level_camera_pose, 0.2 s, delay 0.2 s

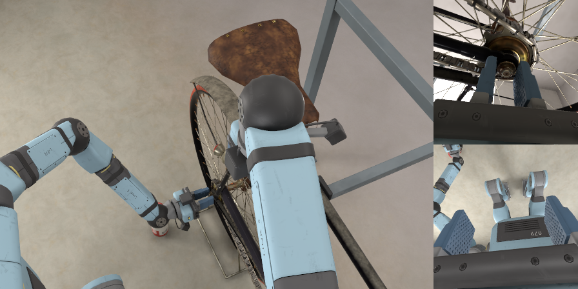R 74 605 346, 0 100 0, 42 0 -91, 94. L 6 1379 730, 91 0 42, -42 8 91, 26. Camera 1751, 2 83 56, 100 -3 0
R518651337500600500542500409094 L502845433591500542458508591026

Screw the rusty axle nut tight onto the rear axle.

L502845433591501541475581554026
